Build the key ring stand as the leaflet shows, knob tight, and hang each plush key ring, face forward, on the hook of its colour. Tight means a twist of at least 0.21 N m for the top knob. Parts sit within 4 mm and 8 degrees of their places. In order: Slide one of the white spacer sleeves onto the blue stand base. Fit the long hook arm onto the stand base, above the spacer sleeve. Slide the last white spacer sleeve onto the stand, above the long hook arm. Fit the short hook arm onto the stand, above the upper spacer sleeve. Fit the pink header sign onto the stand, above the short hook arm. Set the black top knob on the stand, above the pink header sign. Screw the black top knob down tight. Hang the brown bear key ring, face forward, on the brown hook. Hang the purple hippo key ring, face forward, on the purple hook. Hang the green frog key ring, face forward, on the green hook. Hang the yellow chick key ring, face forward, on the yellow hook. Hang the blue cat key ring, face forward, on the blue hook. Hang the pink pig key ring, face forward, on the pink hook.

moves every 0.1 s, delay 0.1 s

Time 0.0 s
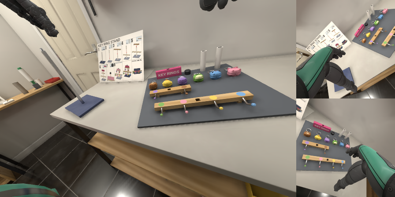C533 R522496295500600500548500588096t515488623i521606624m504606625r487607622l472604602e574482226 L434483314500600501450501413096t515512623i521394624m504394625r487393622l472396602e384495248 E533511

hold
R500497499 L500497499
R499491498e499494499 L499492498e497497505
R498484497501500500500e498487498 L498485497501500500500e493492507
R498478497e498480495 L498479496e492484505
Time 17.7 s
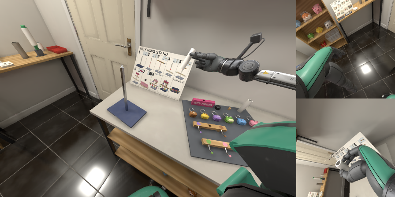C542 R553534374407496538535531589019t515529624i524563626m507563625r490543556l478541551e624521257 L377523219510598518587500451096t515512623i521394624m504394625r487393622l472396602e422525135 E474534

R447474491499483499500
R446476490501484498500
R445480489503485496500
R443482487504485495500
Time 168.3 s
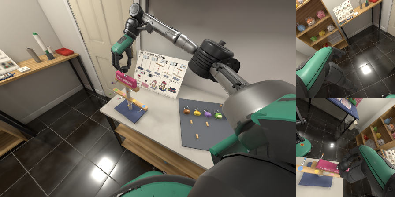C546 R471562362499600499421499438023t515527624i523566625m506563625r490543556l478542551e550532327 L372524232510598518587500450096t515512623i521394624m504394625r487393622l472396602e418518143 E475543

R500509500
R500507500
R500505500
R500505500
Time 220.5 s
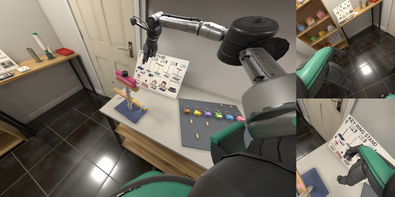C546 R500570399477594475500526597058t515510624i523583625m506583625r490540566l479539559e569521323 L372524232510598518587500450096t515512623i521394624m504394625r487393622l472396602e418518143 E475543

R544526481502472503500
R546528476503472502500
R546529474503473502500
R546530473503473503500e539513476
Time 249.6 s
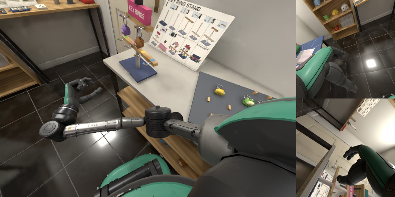C555 R447589327563502578422501563058t515510624i524583625m507584625r490540566l479540559e518582285 L380517217510598517586500449096t515512623i521394624m504394625r487393622l472396602e430516133 E475543

E496486
E488461
E480435
E477424
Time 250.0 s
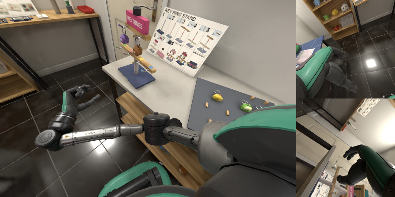C547 R443591323560502580420501560058t515510624i524583625m507584625r490540566l479540559e516585283 L381519210510598518588500452096t515512623i521394624m504394625r487393622l472396602e434518129 E473536

E481436
hold
hold
hold
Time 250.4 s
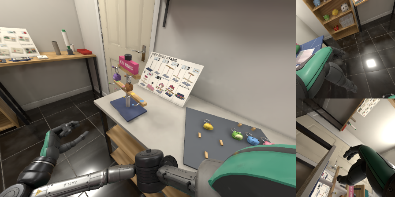C534 R438596316555502584416501555058t515510624i524583625m507584625r490540566l479540559e513589282 L383524200508598518591500458096t515512623i521394624m504394625r487393622l472396602e441523122 E469523

hold
hold
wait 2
R502488495502502499500e495492507
R505475490505504497500e491486510
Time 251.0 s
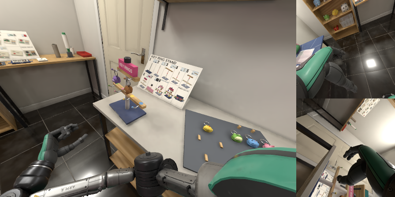C534 R438594315556501583417501555058t515510624i524583625m507584625r490540566l479540559e513588283 L383524200508598518591500458096t515512623i521394624m504394625r487393622l472396602e441523122 E469523

R507461487508506496500
R511451484509509494500e490491501
R516446484509510493500e494501492
R520447486508510492500e499508488
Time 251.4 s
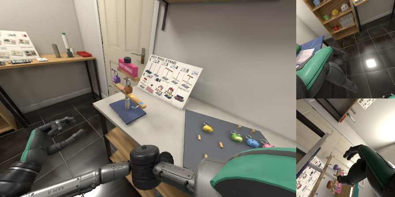C534 R443574309564486576423500564058t515510624i524583625m507584625r490540566l479540559e509585284 L383524200508598518591500458096t515512623i521394624m504394625r487393622l472396602e441523122 E469523

R526448490506511491500e502509489
R531449495503511490500e504508494
R536452500501511489500e507506499
R541456504499511489500e509505503
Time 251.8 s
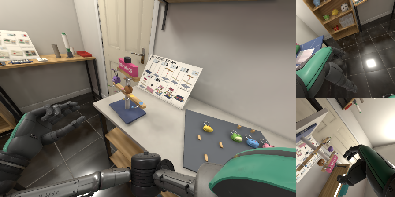C534 R457552306571474565434506575058t515510624i524583625m507584625r490540566l479540559e511588281 L383524200509598518591500458096t515512623i521394624m504394625r487393622l472396602e441523122 E469523

R545459507496511489500e510504505
R548463510493511489500e510504506
R550466513492512490500e510503506
R551468513492512491500e508502506
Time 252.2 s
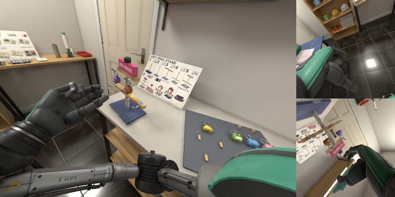C534 R477536310576468556449523583058t515510624i524583625m507584625r490540566l479540559e515590284 L383524200509598518591500458096t515512623i521394624m504394625r487393622l472396602e441523122 E469523

R553470513491512492500e507501505
R554473513489512493500e505500505
R555475512488513494500e502498504
R557478512488513496500e501497505
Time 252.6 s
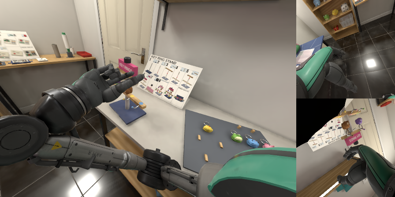C534 R497525315581468549464539585058t515510624i524583625m507584625r490540566l479540559e517590285 L383524200508598518591500458096t515512623i521394624m504394625r487393622l472396602e441523122 E469523

R558481512487514498500e499496505
R559484511486515499500e497494506
R559487511485514501500e496491508
R560489510485513504500e494488511
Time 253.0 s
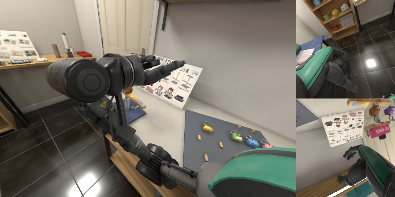C534 R526517320590476536484559579058t515510624i524583625m507584625r490540566l479540559e516587288 L383524200508598518591500458096t515512623i521394624m504394625r487393622l472396602e441523122 E469523

R561491509484512506500e492484512
R562493508483512508500e491479515
R562496507483511511500e490473518
R562499506484510514500e491467521
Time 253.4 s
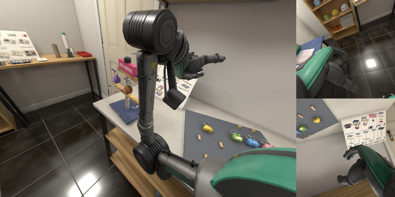C534 R552515323597495523488575565058t515510624i524583625m507584625r490540566l479540559e512577295 L383524200508598518591500458096t515512623i521394624m504394625r487393622l472396602e441523122 E469523

R562501505484509517500e493460523
R563503504484507519500e498454525
R563506503486505521500e503449526
R562509501488504523500e510445527
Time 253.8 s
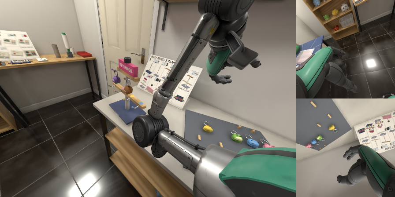C534 R578518324596526511472583548058t515510624i524583625m507584625r490540566l479540559e511559306 L383524200508598518591500458096t515512623i521394624m504394625r487393622l472396602e441523122 E469523

R560513500489503525500e516441525
R557517500491501526500e520437520
R552525500493500527500e521436513
R547533500495499527500e525437507
